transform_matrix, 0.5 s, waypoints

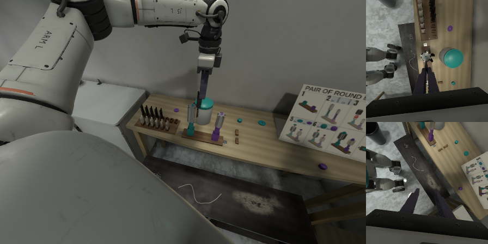R 443 -263 328, 9 28 -96, 95 -32 0, 51. L 535 258 280, 0 0 -100, 92 40 0, 6. Base. Head 38 46. Camera 134 50 576, 55 43 -72, 61 -79 0
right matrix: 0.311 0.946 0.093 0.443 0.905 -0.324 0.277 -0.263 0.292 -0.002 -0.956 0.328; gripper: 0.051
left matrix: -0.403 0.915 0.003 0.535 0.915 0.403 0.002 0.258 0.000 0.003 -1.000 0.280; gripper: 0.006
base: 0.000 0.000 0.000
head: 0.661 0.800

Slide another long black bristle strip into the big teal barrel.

right matrix: 0.310 0.946 0.093 0.443 0.905 -0.324 0.277 -0.263 0.292 -0.002 -0.956 0.328
left matrix: -0.403 0.915 0.004 0.536 0.915 0.403 0.002 0.259 0.000 0.004 -1.000 0.244; gripper: 0.000
head: 0.659 0.800
